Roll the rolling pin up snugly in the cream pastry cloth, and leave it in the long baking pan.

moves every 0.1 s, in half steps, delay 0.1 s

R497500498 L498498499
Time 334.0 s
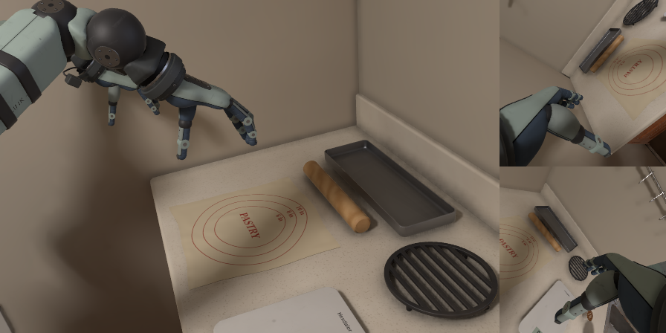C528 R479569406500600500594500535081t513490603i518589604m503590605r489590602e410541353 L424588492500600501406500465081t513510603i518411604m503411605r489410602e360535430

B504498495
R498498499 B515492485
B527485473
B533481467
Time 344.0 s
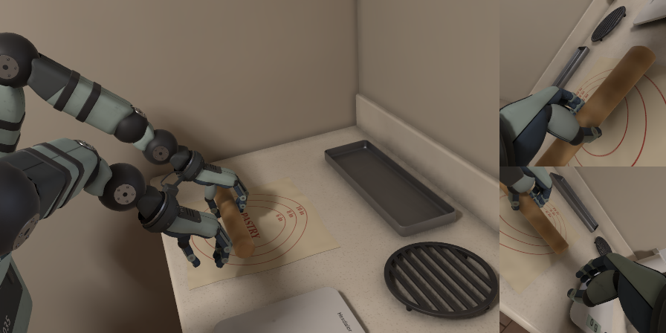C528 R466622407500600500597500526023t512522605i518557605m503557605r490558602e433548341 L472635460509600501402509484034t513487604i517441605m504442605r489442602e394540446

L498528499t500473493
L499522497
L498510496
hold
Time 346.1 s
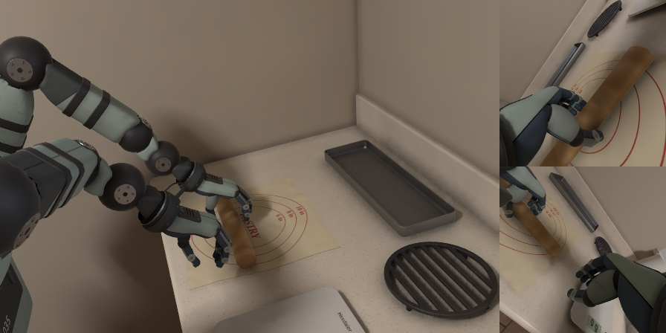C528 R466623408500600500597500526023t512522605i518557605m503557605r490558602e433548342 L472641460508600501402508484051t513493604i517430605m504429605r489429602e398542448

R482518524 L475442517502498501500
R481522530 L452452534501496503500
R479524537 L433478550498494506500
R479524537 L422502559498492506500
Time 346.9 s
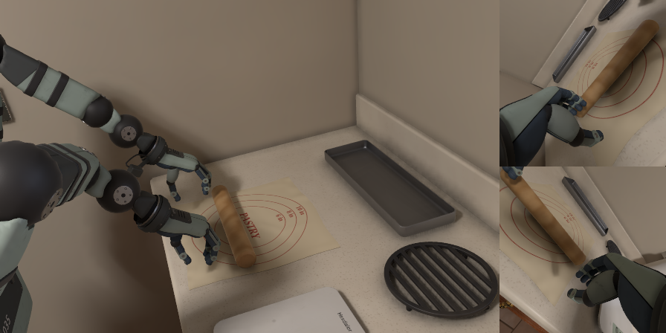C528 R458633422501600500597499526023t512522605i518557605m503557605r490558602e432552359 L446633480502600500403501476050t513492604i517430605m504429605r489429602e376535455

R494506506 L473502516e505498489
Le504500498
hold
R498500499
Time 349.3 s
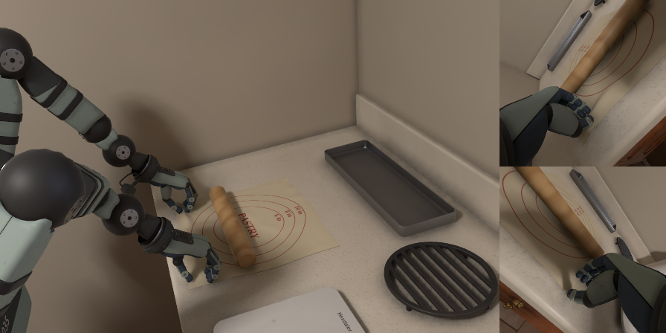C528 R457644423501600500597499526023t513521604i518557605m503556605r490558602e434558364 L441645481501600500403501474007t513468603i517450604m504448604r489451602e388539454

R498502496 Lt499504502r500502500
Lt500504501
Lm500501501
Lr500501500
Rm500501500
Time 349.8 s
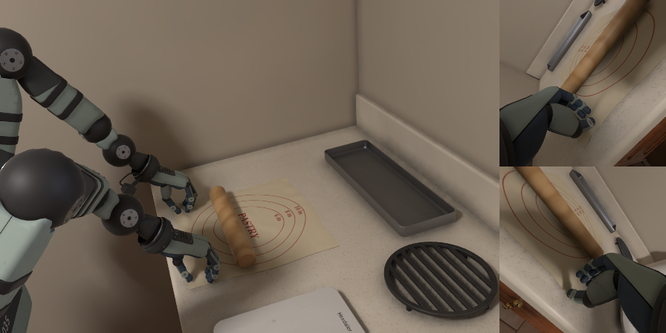C528 R457644423501600500597499526023t513521604i518557605m504557605r490558602e434557364 L441645481501600500403501474009t513471603i517449605m504448605r489453602e388539454

Rt500501500m500499500r500499500
Rt500504500i500496500m500496500r500495500 L497504498t500495499i500503499m500502499
R501502498t500505500i500495500m500495500 Lt501485495i500508497m500504498
Ri500495500m500495500r500495500 L499504497t502477490i499513495m500507497
R503504499t500505500i500495500m500495500r500494500 L501502498r500501500
R503504499i500495500m500495500 L503502499i499512495m500505498
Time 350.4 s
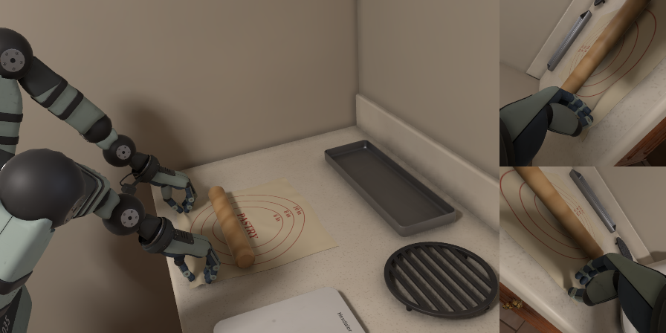C528 R458644423501600500597499526016t513525605i518553605m504553605r490553602e434557364 L441645481501600500403501474000t513464602i517452604m504452603r489453602e388539454

R504504498t500505500i500495500m500495500r500494500 Lt503483491i500513495m500504499
R504504498t500505500i500495500m500495500r500494500 L502504501t503483491m500504499r500501500
R503504499t500505500i500494500m500495500r500494500 L504504500m500504499
R503504499t500506500i500494500m500495500r500494500 Lt503482491i500513495m500505498r500502500
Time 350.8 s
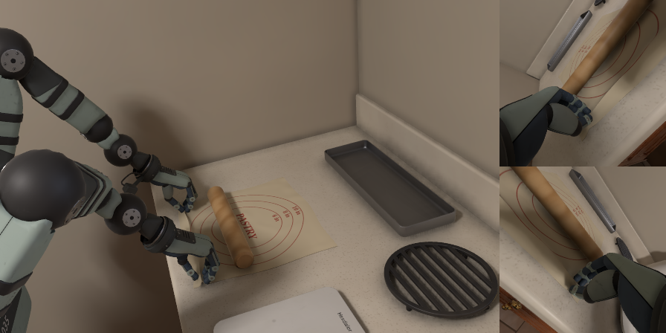C528 R458644423501600500597499526006t513529605i518547606m504547605r489546603e435558364 L442645482501600500403501474000t513463601i517452604m503453603r489454602e389539454

Rt500506500i500494499m500495500r500494499
R501504498t500507499i500494498m500494499 L500504500i499514495
Rt500506498i500496499m500498499 Lt502481491
Rt501517494i499490496m500495497 Lr500501500
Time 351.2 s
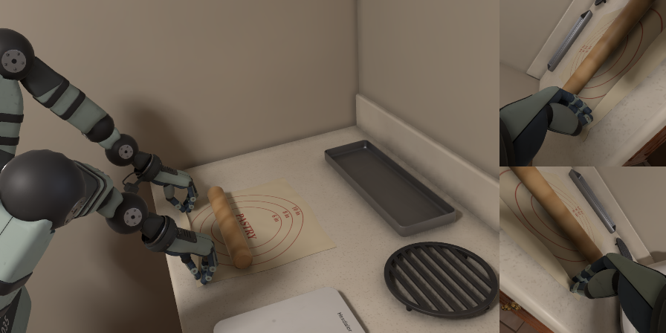C528 R459644424501600500597499526000t513531606i518543606m503542606r489539602e435558364 L442645482501600500403501474000t514463602i518452604m503455603r489456602e389539454

Rt503527488i498485493m501493496 L498504499t503480490i500514494m501504499
R503496499t504532484i497482491m501491495 L504496500i500515494m501505499r500501500
R509486501 L512488503t503480490
R514476500i498481491e504498490 L518480505r500501500
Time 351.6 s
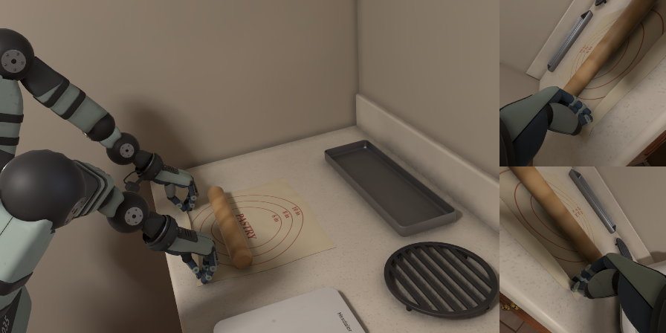C528 R460644424500600500597500526000t513533605i518543606m505542606r489538602e435558364 L443644482501600500403501474000t512463602i515452605m504456604r489457602e389539453

R516470501 L521470504t504479490m500505498
R519468500 L522466502i503516493r500501500
R521468501 L523468505t504479489
R523472505 L525472506t503479489i501517493m501506497r500501500
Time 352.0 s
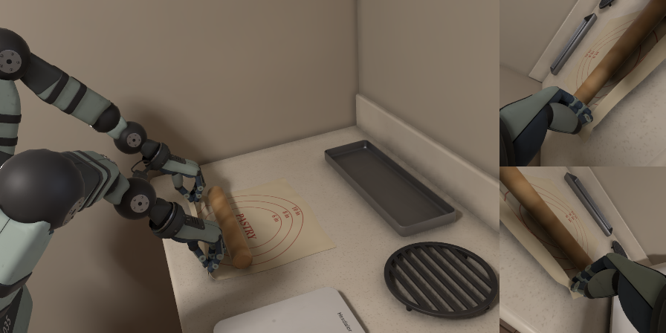C528 R464638425500600500597500526000t513533605i518543606m505542606r489538602e435556362 L449638483501600500403501474000t514462602i519453605m503456604r489458602e388538451

R527478506 L526476507r500502500
R528482504 L529480507t502488493i495508496
R526484504 L527482506i496506498m500506498
R516488501 L517488504i496507497
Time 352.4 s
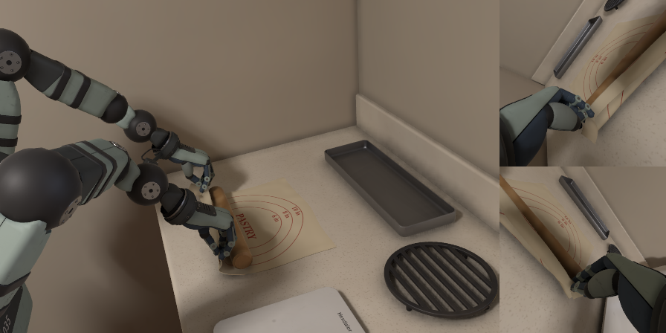C528 R470633427500600500597500526000t513533605i518543606m505542606r489538602e434556361 L455634485501600500403500474000t514452598i519460602m504457604r489459602e389538450

L504494500t502491495i498509496
Lt503490494i498510495m501506497r500501500
hold
Li497508496
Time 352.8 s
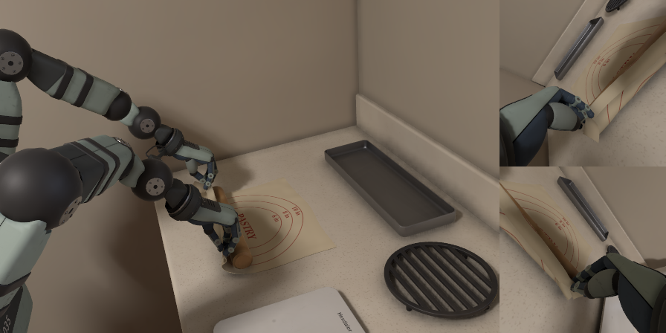C528 R471632427500600500597500526000t513533605i518543606m505542606r489538602e434556361 L456633485500600500403500474000t513452598i518461603m503457604r489460602e389538450

Li499508496
R500500496
R510500499 L510498504
R522500502 L522498507
R531502503 L530500509
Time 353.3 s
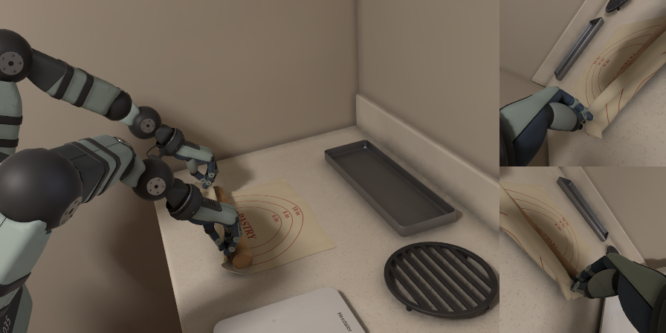C528 R472632428501600500597499526000t513533605i518543606m505542606r489538602e435556362 L457632485501600500403501474000t511452598i516464601m503457604r489461602e390539450

R533504504 L531502508
R528504504 L528502508
R523504501 L523502508
R521502501 L520504506
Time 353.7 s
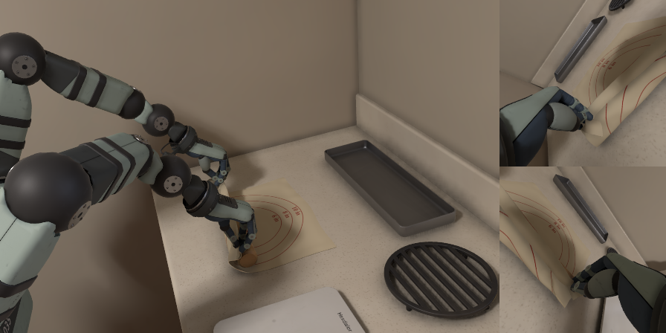C528 R479632429500600500597500526000t513533605i518543606m505542606r489538602e436559364 L464633487500600500403500475000t512452598i516464601m503457604r489461602e394541452

R522504502 L518504505
R521506501 L519504507
R519504500 L519504507
R513502499 L510502504
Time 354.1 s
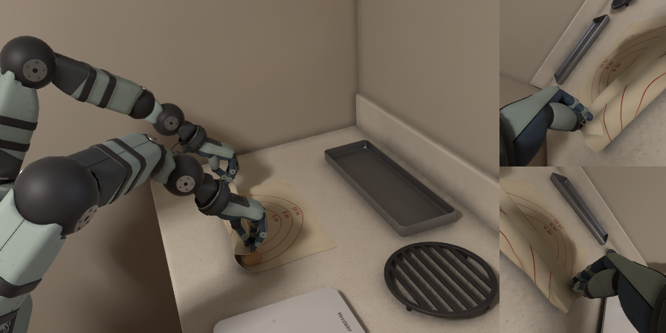C528 R484633431500600500597500526000t513533605i518543606m505542606r489538602e437561365 L469634489500600500403500475000t511452598i516464601m503457604r489461602e398543453

L502500501
hold
hold
hold
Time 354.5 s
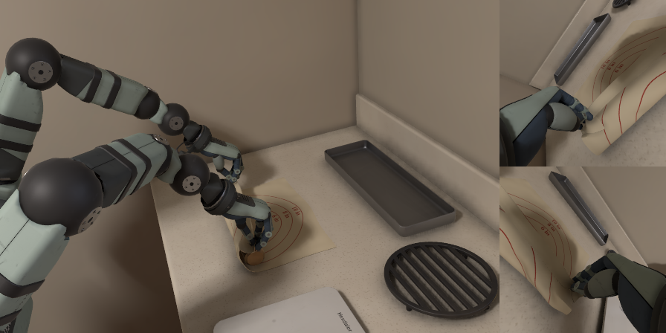C528 R486634431500600500597500526000t513533605i518543606m505542606r489538602e437562366 L471634489500600500403500475000t511452598i516464601m503457604r489461602e399544453

R502500497t504530485i498482491r500501500 L499500502t504490495
R504500498t502520491i499490495m499497497r500505501 L502500504t503499499i500499500m501501498r500495500
R504500498t501503497i500503499m498507499r500509501 L503498502t502514504i501488503m501492500r500491500
R504500498t500491499i499511500m498513500r499515501 L503498502t501524506i501485503m501488501r499486500
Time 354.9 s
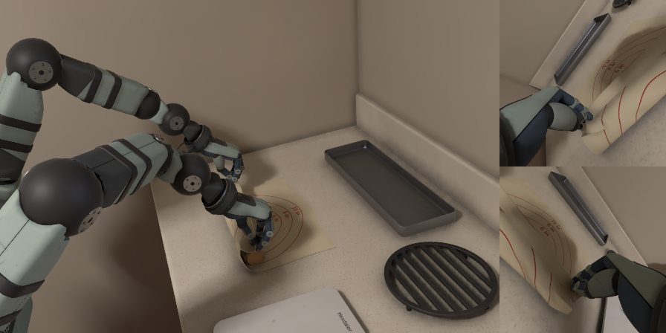C528 R487634431500600500597500526000t513533605i518543606m505543606r489539602e437562366 L472634489501600500403501475000t512452598i517464601m502457604r489460602e399545454

R505500496t500488500i499514500m499512500r500512500 L503498502t501528508i501485505m501487502r500489500
R504498498t499488500i499510499 L503498499t501533509i501482506m501485503r501492500
R504484500t500495500i500504499m500503500r501504499 L504486498t502539509m501483503r501496500
R506470499t500499500i500499500 L504474498t502544509m501481503
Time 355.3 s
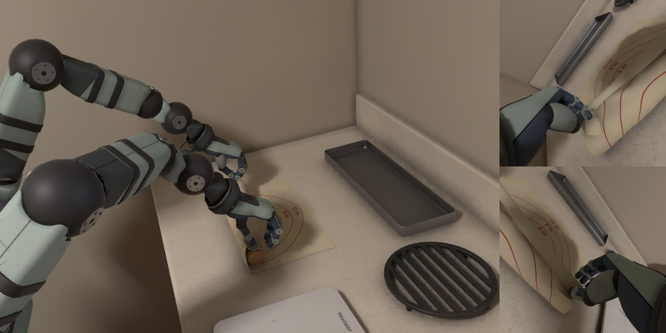C528 R488633431501600500597500526020t513524604i518556605m503556605r489554602e438562366 L473634490500600500403500474000t512452596i517463599m503456602r489446602e400545454

R499456487m500499500r500502500 L504462490499500497500t503550508m502479503
R488446474 L499460476500500496500m502486502
R472444454 L488474448504500490500t501500500m500502500
R458446435 L477492424504500486500t500483500m499508500
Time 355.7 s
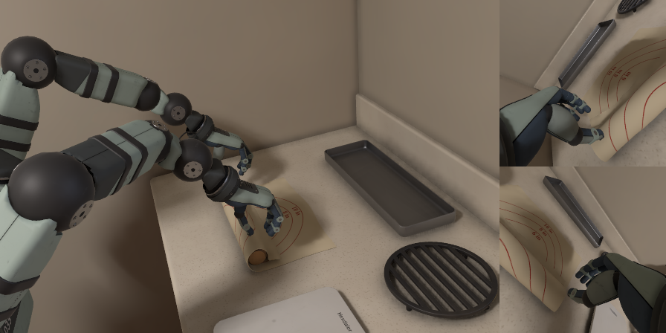C528 R488625429501600500597500526020t513523604i518555605m503556605r490556602e435558363 L474628488502600500403502474043t515496605i518446605m505436606r490444602e397543452

R452448427e489460424 L472500413505500484500t500481500
R451450428 L470504412505500484500t499489500m499505500
R453452432 L472506418504500483500
R457454437 L473506426502500485500t498498500
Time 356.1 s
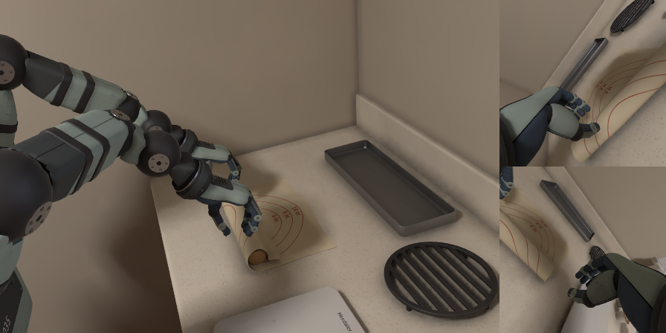C528 R478614414501600500597499526020t513523604i518555605m503555605r490556602e432548347 L469627471513599504404514474022t514479605i518445606m504443606r490444602e391538438

R462462448 L478504438502502489500e484496461
R471472460 L482502453503502492500e485494483
R484486480 L490500475e492496495
R496496495
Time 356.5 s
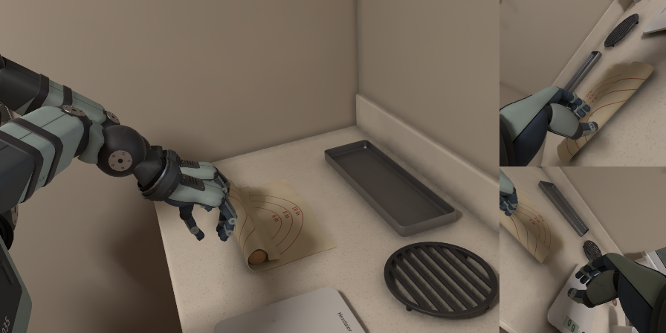C528 R470605402501600500597499526020t513523604i518555605m503555605r490556602e427543334 L465628456523597506406524475020t513477605i518445606m503445606r490444602e386536429

hold
L499500502
hold
hold
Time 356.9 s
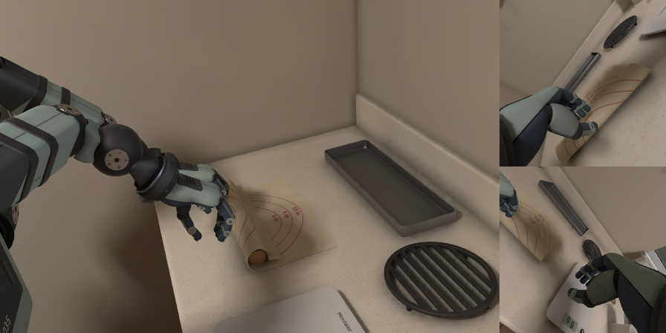C528 R470605402500600500597500526020t513523604i518555605m503555605r490556602e427543334 L465628456523597506406524475020t512477605i518445606m503445606r490444602e386536429

Lt504498500i500496500m500499500
Lt524487497i500482501m500490503r499495501
Lt539472487i502460495m500462502r498477502
Lt538458473i504444479m500446493r497454494
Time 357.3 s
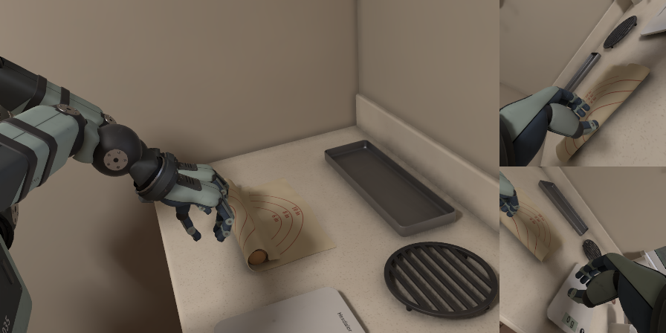C528 R470605402500600500597500526020t513523604i518555605m503555605r490556602e427543334 L465628456523597506406524475021t520474605i518439606m503442606r490443602e386536429

Lt517452464i504456477m501442478r497445482
Lt496460467r498462482
Lt489477482i501492492r499482487
Lt491490492i500496496m500494494r500495494
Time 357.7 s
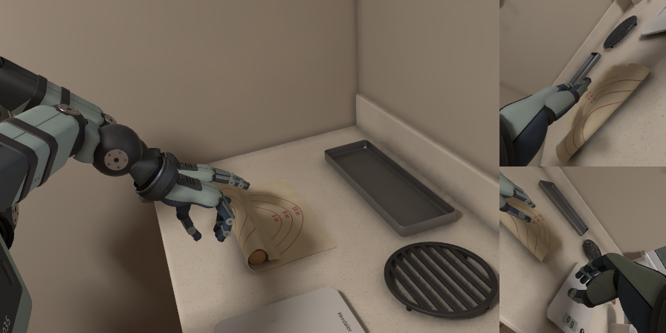C528 R470605402500600500597500526020t513523604i518555605m503555605r490556602e427543334 L465628456523597506406524475027t554419566i522383585m504375590r486384588e386536429

Lt495497499r500496495
L500510500499500497500
L504528500502500494500e530512512
L509546501503500492500r500499499e546518529
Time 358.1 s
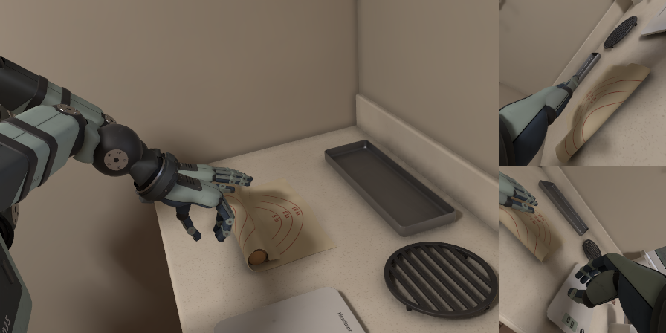C528 R470605402500600500597500526020t513523604i518555605m503555605r490556602e427543334 L465629456524597506406524475025t547413563i522380582m504371586r486380583e387537430

L511558502502500489500e560528533
L510562504502498489500t500500499e565536520
L506558502503500492500
L504546498502500494500
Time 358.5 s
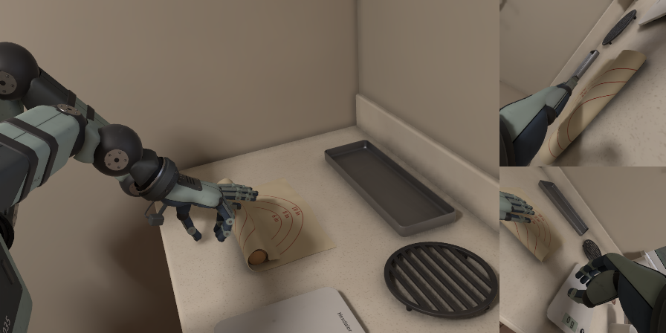C528 R470605402500600500597500526020t513523604i518555605m503555605r490556602e427543334 L468641457530595508408531475025t546413563i522380582m504371586r485379582e399542435

L500536500
L492522497500500500500t499499500
L480506494500500504500
L468496491499500509500
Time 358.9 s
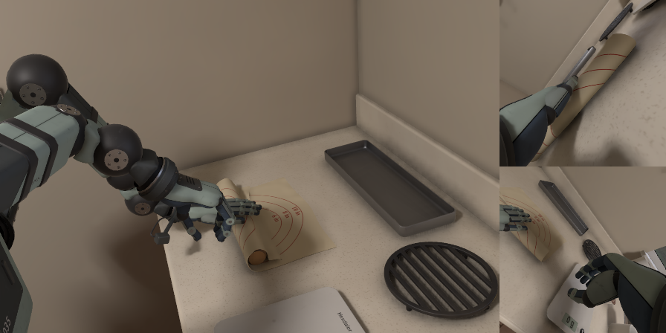C528 R470605402500600500597500526020t513523604i518555605m503555605r490556602e426543334 L468649457533594508409534476025t546413561i522380582m504371586r485379582e407548436

L461492490498500511500t501501502
L463492491498500511500
L468492491499500509500
L475494494498500506500i500501501
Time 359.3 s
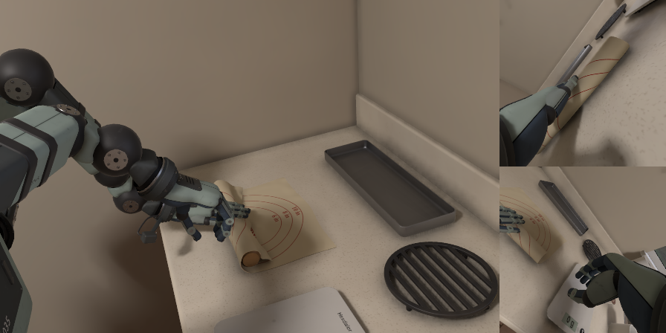C528 R470605402500600500597500526020t513523604i518555605m503555605r490556602e426543334 L461648455526596507407527475025t547413563i522379581m504371586r485379582e402544435

hold
Lt500500499i500502501
Lr499500501
hold
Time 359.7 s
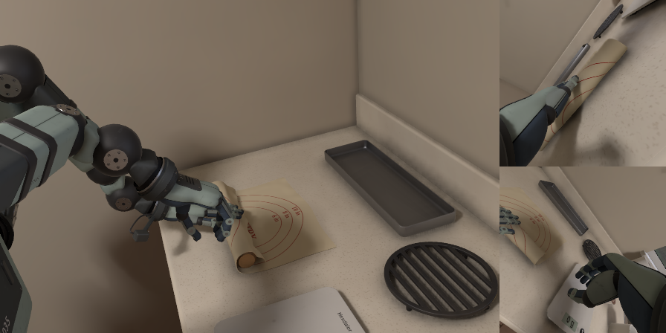C528 R470605402500600500597500526020t513523604i518555605m503555605r490556602e427543334 L458648454524597507406525475025t547413563i522379580m504371586r486378581e399542435

Li500501502
Li500502503r500501500
Li500501502
L498502499499500502500
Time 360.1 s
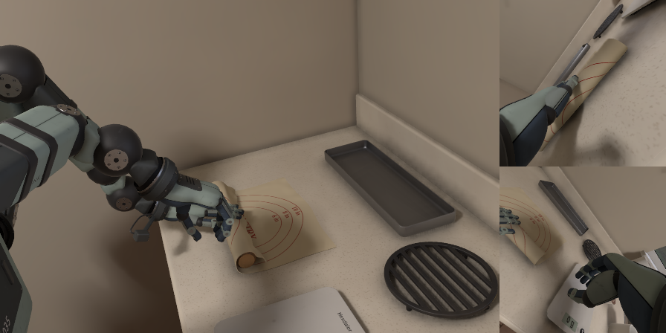C528 R470605402500600500597500526020t513523604i518555605m503555605r490556602e427543334 L458647454524597507406525475025t547413562i523379581m504371586r485377581e399542435

hold
Li500501501r500500499
L500504500r500500499
L518508505500500496500r500500499
L539512510502500489500r500500499
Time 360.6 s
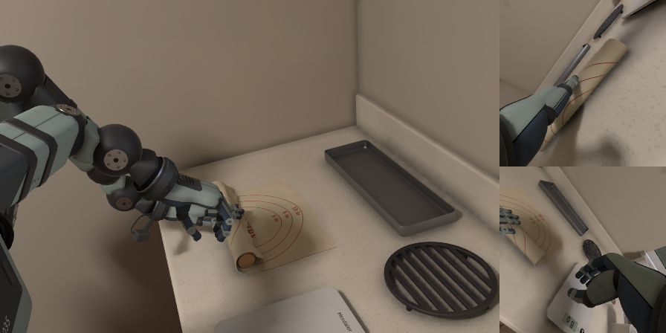C528 R470605402500600500597500526020t513523604i518555605m503555605r490556602e427543334 L458647455524597507406525475025t547413562i523380582m504371586r485377581e399543435

L559516516502500485500r500500498
L571516519504500483500i500499499r500500498
L575512519505500482500t499500501r500499496
L577510521505500482500t498500502r500499498
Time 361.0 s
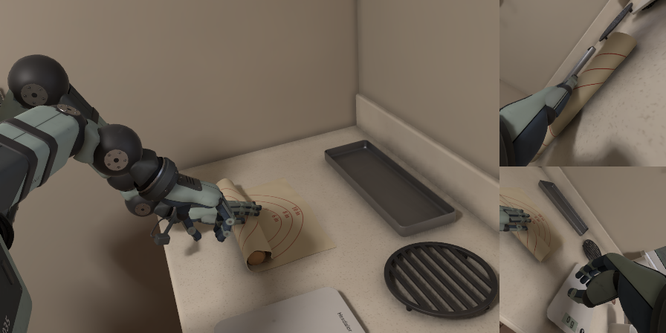C528 R470605402500600500597500526020t513523604i518555605m503555605r490556602e427543334 L471650458534593509410536476024t547412560i522380582m504371586r485379583e408549437

L579508522505500484500r500499499
L579510522504498490500t499501503r500500501
L580512523502498497500t500502504
L579512524
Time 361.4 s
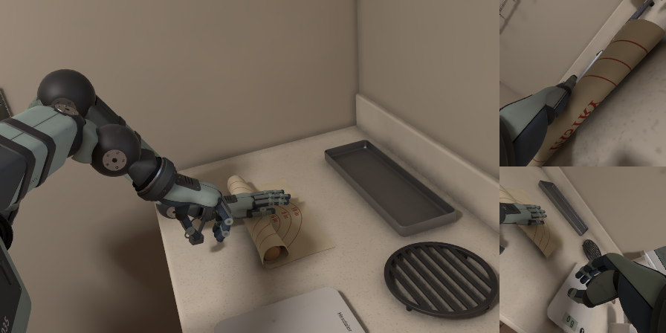C528 R470605402501600500597499526020t513523604i518555605m503555605r490556602e427543334 L488650462546588511415547477024t545412561i523380581m504371586r485377580e416557440

L579514524t501501502
L575514524
L561512520t501500500
L542508515t502501500
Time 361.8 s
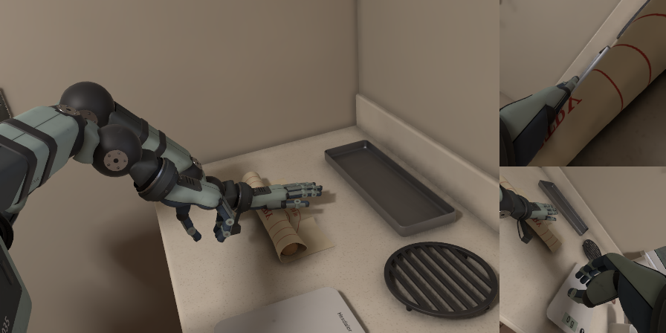C528 R470605402500600500597500526020t513523604i518555605m503555605r490556602e427543334 L506650467545589511414546477026t547414564i523380581m504371586r485378582e422564443

L522490510t502500499
L502470501
L474460493t499499499
L449466484t498499499
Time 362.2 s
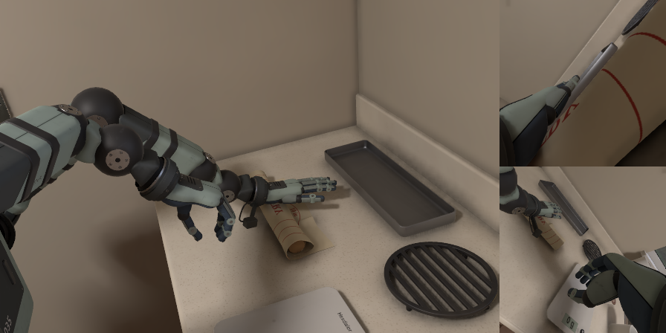C528 R471605402500600500597500526020t513523604i518555605m503555605r490556602e426543334 L511647469545589512414546477026t548414563i523380581m504371586r485378582e421564444

L430480479e472460477
L420492477e473464476
L421498478
L427498480
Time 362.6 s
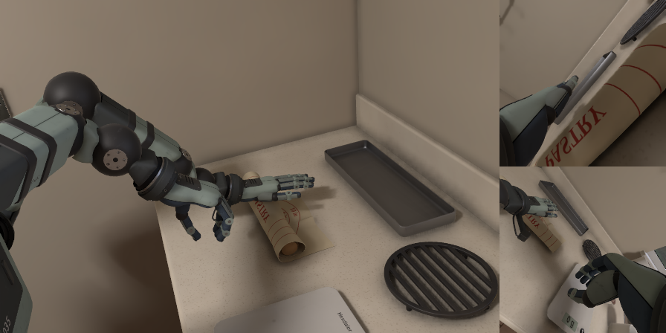C528 R470605402500600500597500526020t513523604i518555605m503555605r490556602e426543334 L498643465546588512415547477025t546413563i523380581m504371586r485378582e416557440

L440498483
L454498487
L475498494
L491500499
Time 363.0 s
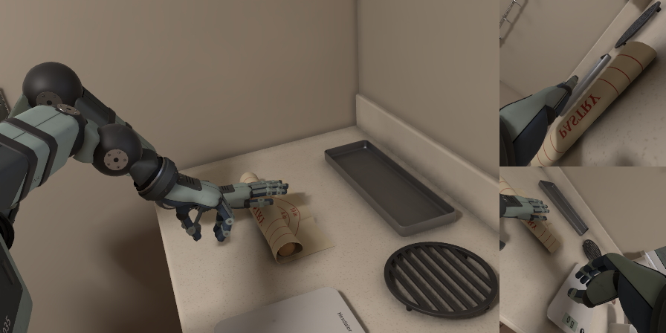C528 R470605402500600500597500526020t513523604i518555605m503555605r490556602e426543334 L484643461546588512415547477025t546413563i523380581m504371586r485378582e411551437

hold
hold
hold
hold
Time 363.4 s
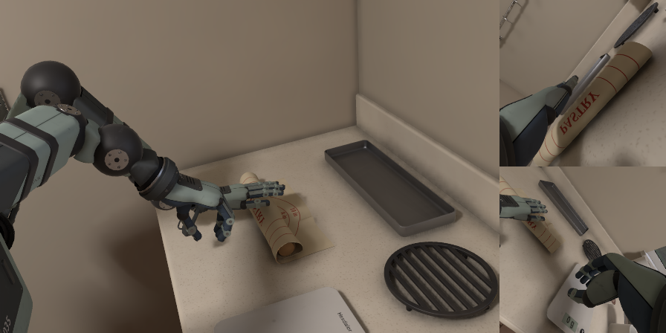C528 R470605402500600500597500526020t513523604i518555605m503555605r490556602e427543334 L484644462545588512415547477025t546413563i523380581m504371586r485378582e411551437

L477508492
L458520488e502502508
L466530490e511510528
L488534497
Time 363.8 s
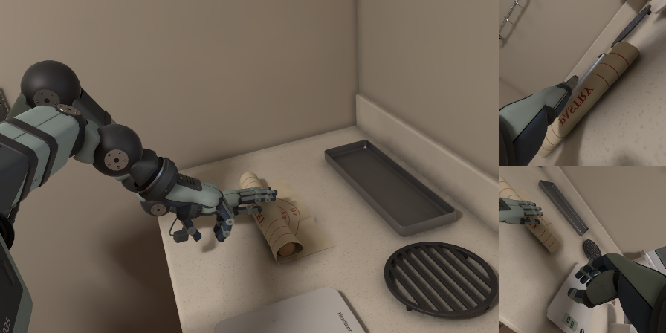C528 R470605402500600500597500526020t513523604i518555605m503555605r490556602e426543334 L479647460545588512415547477025t546413563i523380581m504371586r485378582e411551437

L518524505
L545508512
L565500517
L575498519r500501501
